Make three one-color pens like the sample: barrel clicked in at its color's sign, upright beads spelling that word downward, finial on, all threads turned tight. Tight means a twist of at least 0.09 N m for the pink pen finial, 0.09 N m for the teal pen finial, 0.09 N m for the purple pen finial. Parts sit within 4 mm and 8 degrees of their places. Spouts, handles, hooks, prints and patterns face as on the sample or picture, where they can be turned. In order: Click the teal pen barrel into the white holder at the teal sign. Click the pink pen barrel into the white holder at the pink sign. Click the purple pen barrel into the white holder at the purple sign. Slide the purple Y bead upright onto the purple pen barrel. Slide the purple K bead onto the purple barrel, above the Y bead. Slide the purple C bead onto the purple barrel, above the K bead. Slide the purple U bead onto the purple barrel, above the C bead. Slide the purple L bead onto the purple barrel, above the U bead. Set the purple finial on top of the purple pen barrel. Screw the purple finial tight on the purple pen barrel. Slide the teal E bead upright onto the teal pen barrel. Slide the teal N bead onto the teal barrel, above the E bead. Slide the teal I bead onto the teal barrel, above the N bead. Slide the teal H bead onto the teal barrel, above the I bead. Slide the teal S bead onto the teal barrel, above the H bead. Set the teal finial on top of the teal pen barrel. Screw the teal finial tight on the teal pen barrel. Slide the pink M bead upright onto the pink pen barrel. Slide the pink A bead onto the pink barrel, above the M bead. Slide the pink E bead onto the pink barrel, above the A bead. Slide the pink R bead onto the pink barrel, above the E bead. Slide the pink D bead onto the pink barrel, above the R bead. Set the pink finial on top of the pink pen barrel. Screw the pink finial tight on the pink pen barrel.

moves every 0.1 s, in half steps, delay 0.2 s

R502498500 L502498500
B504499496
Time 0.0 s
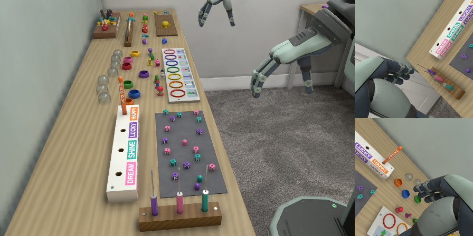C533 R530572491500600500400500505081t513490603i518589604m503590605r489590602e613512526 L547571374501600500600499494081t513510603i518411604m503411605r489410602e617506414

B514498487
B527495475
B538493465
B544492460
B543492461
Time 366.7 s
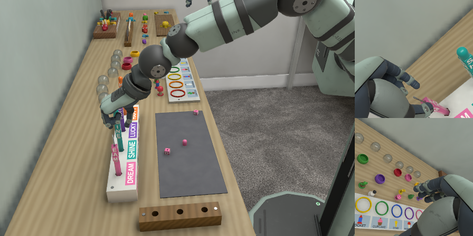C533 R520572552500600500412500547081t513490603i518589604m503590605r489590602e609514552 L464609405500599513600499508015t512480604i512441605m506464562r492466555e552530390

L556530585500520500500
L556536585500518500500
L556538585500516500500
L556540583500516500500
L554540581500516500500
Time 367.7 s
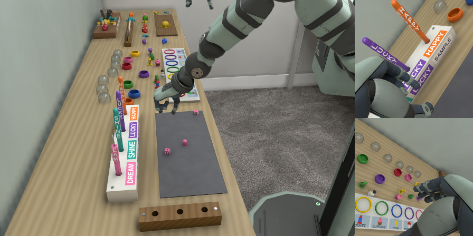C533 R520572552500600500412500547081t513490603i518589604m503590605r489590602e609514552 L493628448504599512597499475015t512480604i512441605m506464562r492466555e552526404

L554542581500516500500
L554540581500516500500
L554540579500516500500
L551536574500514500500
L545532566500512500500
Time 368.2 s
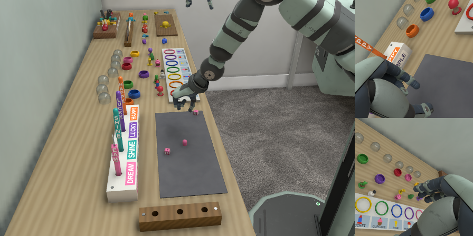C533 R520572552500600500412500547081t513490603i518589604m503590605r489590602e609514552 L507639470506599511592499461015t512480604i512441605m506464562r492466555e549531419

L534522548502508500500
L521514527502506500500
L510506510
hold
L500498498500500500500
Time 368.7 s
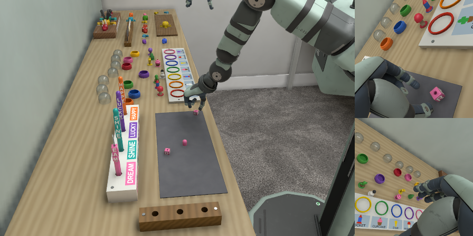C533 R520572552500600500412500547081t513490603i518589604m503590605r489590602e609514552 L516646483507599511589498454015t512480604i512441605m506464562r492466555e548537431

hold
hold
L502504502
L502510504
L504520508
L504528508500498500500
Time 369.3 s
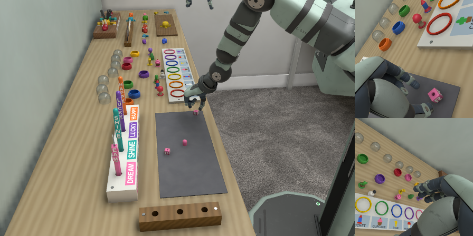C533 R520572552500600500412500547081t513490603i518589604m503590605r489590602e609514552 L516646484507599511589498454015t512480604i512441605m506464562r492466555e548538432

L504526506
L504518502
L502508500
hold
hold
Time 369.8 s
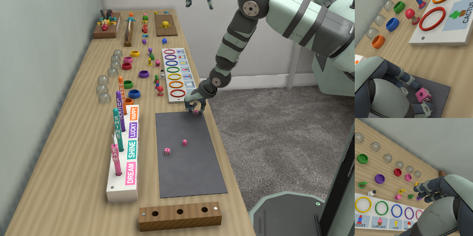C533 R520572552500600500412500547081t513490603i518589604m503590605r489590602e609514552 L516652486508599511589498454015t512480604i512441605m506464562r492466555e547543435

Lt500499500i500502500
Lt500496500i500506500
hold
Li500506500
Lt500497500i501506500
Lt500497500i501506500
Lt500497500i501506500
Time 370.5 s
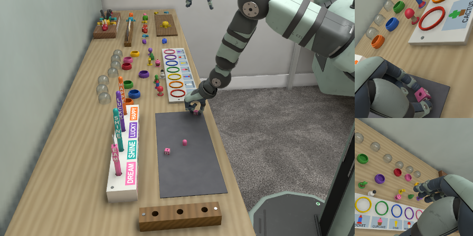C533 R520572552500600500412500547081t513490603i518589604m503590605r489590602e609514552 L516652486507599511589498454009t513477604i513446606m506464562r492466555e547543435

Lt500501500
Lt501496499i501505498m500500499r500500499
Lt501493498i501507497m500500497r500500497
Lt501492498
Lt501491498i501507498m500500497
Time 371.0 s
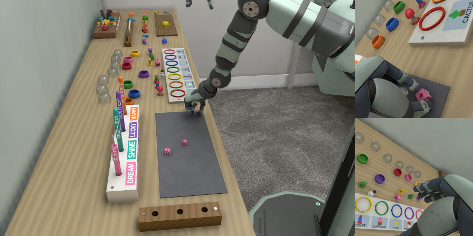C533 R520572552500600500412500547081t513490603i518589604m503590605r489590602e609514552 L516652486507599511589498454006t513476604i514452606m506464562r492466555e547543435

Lm500500497r500500498
Lr500500498
Lm500500497r500500498
hold
Lt500493498m500500497r500499498
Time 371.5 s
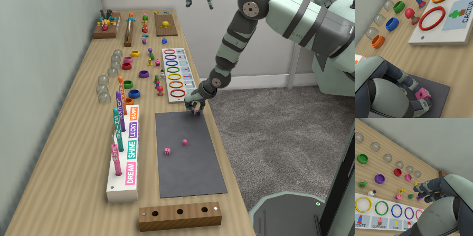C533 R520572552500600500412500547081t513490603i518589604m503590605r489590602e609514552 L516652486507599511589498454004t513474604i514451606m506463558r492466551e547543435

L502498496
hold
hold
hold
L500486498
L498470494t501493498m500499500r500499499
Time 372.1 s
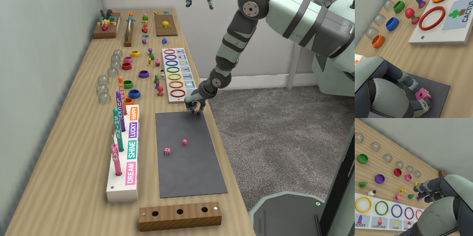C533 R520572552500600500412500547081t513490603i518589604m503590605r489590602e609514552 L517652485507599511589498454004t512474604i514451606m506463554r492465549e547543435

L489452477500496500500
L476442457500492500500
L461442436500488500500
L452448420500486500500
L448452413500486500500
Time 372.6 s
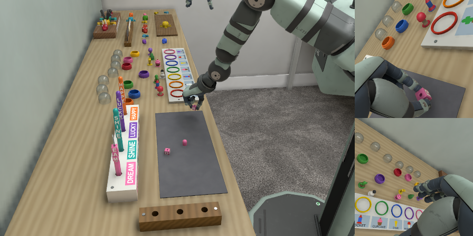C533 R520572552500600500412500547081t513490603i518589604m503590605r489590602e609514552 L514644481507599511590498457005t512474604i514451606m506463554r492464548e548536430

L448454411500484500500
L446452411500484500500
L446452413500484500500
L448452413500484500500e509488438
L448452413500484500500
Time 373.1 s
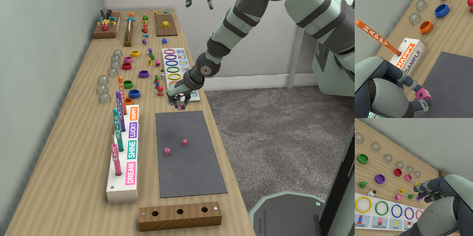C533 R520572552500600500412500547081t513490603i518589604m503590605r489590602e609514552 L500631460505599512595498470005t512474604i514451606m506462554r492464548e551527414

L446454413500484500500
L446452411500484500500
L448452413500484500500
L448452413500484502500
L446454413498484502500
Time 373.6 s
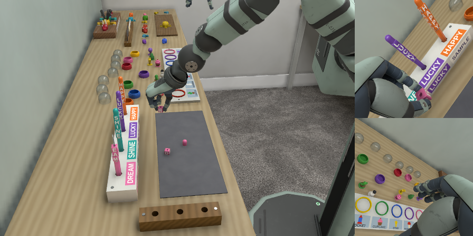C533 R520572552500600500412500547081t513490603i518589604m503590605r489590602e609514552 L485619438504599513599498484005t512474604i514451606m506462554r492464548e554524399

L446458413498484500500
L444468411500482500500
L444480409500480500500
L446492411500478502500
L454502420500480500500t502493498
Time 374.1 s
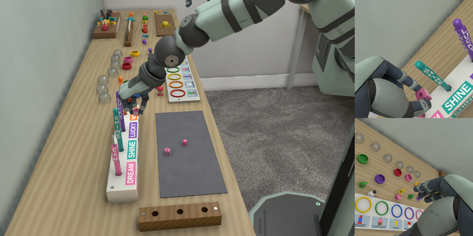C533 R520572552500600500412500547081t513490603i518589604m503590605r489590602e609514552 L470608415502599513600498499005t512474604i514451606m506462554r492464548e555525392

L467506444500486500500
L480504465500490502500
L493500484
hold
hold
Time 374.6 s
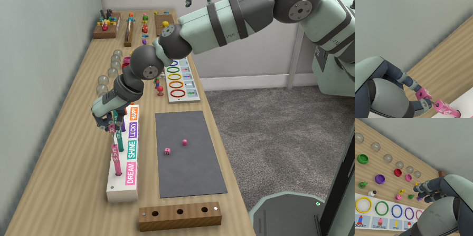C533 R520572552500600500412500547081t513490603i518589604m503590605r489590602e609514552 L458608398500599513599498513005t513474604i514451606m506462554r492464548e550533389

hold
hold
hold
L502498502
L504498504
hold
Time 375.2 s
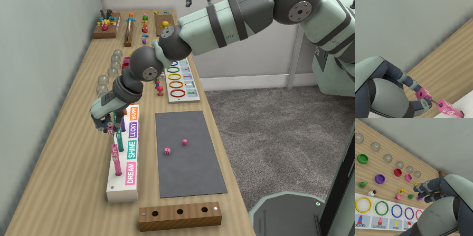C533 R520572552500600500412500547081t513490603i518589604m503590605r489590602e609514552 L458608397499599513599499514005t514474604i514451606m506462554r492464548e550533389

hold
hold
L504502500500498500500
L506508500
L506514500
L504520500
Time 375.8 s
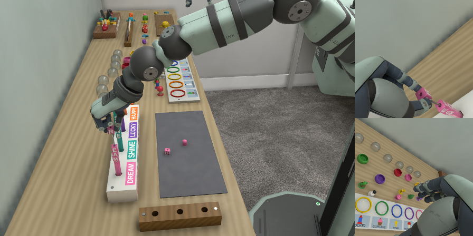C533 R520572552500600500412500547081t513490603i518589604m503590605r489590602e609514552 L458609398499599513599499515005t514474604i514451606m506462554r492464548e550533389

L504528500
L504536500
L504532500
L502520500
L502512500
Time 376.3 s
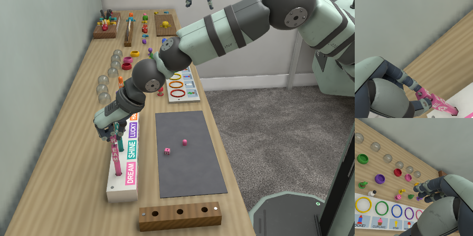C533 R520572552500600500412500547081t513490603i518589604m503590605r489590602e609514552 L459616398499599513599499515005t514474604i514451606m506462554r492464548e549535389

L502506500t500495499i501506498
Lt500498500i500502500
Lt500501500i500499500
hold
Lt500501500i500499500
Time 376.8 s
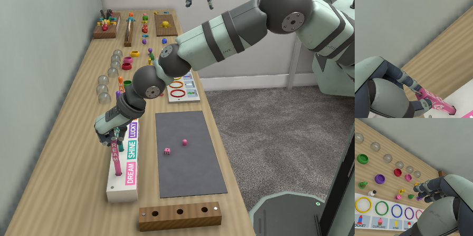C533 R520572552500600500412500547081t513490603i518589604m503590605r489590602e609514552 L459619398499599513599499515006t513475604i514451606m506462554r492464548e547537389

Lt500501500i500499500
Lt500503500i499497500
Lt500507500i499492499m500500502r500501502
Lt500506500i499492499m500501504r500501504
Lt500503500m500500504r500501505
Li500497500m500501505r500501504
Lt500498500m500500504r500501503
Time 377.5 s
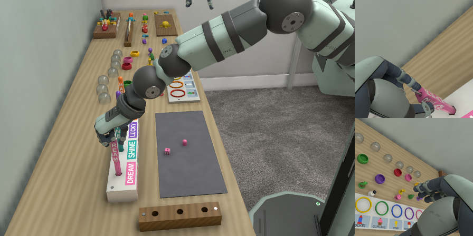C533 R520572552500600500412500547081t513490603i518589604m503590605r489590602e609514552 L459619398499599513599499515015t513481604i513444605m506463556r492465550e547537389

Lm500501503r500501502
Lm499500502r500500502
hold
Lt499500500
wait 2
L502486500
L504470502
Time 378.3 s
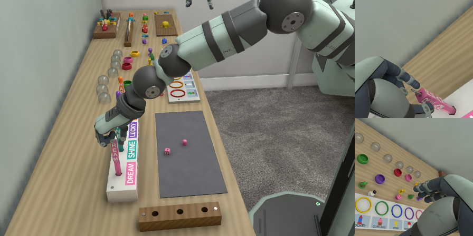C533 R520572552500600500412500547081t513490603i518589604m503590605r489590602e609514552 L459619398499599513599499515015t513480604i513441605m505464562r492466556e547537389

L508448506
L517438515500502500500
L542464538500508500500
L565504559500516498500
L571538565500520498500
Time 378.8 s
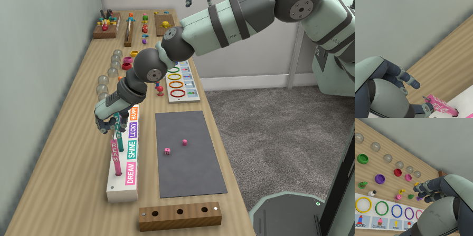C533 R520572552500600500412500547081t513490603i518589604m503590605r489590602e609514552 L461609400499599513599499514015t512480604i513441605m505464562r492466556e551532389

L565556561500520500500
L560572555500520500500
L554580551500520500500
L550584546500520500500
L550584544500518500500
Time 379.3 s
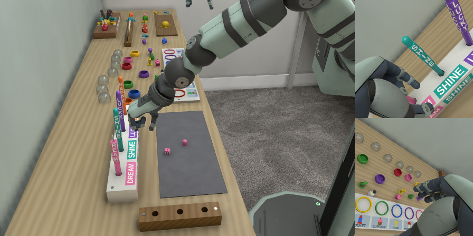C533 R520572552500600500412500547081t513490603i518589604m503590605r489590602e609514552 L478622415502599513600498497015t512480604i513441605m505464562r492466556e554527389

L546578542500518500500e472542505
L540570538500516500500
L531550525502512500500
L519532517502508500500
L510514506
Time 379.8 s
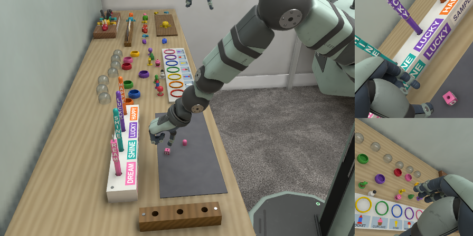C533 R520572552500600500412500547081t513490603i518589604m503590605r489590602e609514552 L489642426504599513598498481015t512480604i513441605m505464562r492466556e548536391

hold
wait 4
L502498498
hold
hold
hold
